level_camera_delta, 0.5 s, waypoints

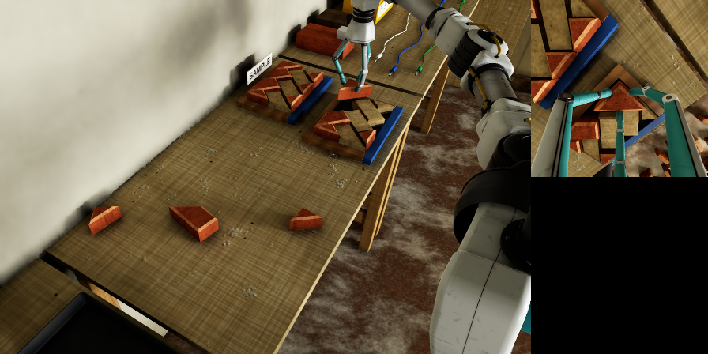R 272 690 1159, 0 100 0, 96 0 -27, 41, tips 0 -24 200, 23 14 201, -25 17 201. Base. Camera 774, 0 69 73, 100 0 0

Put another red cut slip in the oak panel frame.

R497503499500500496485t500518495i483488495m517487495 B500500500
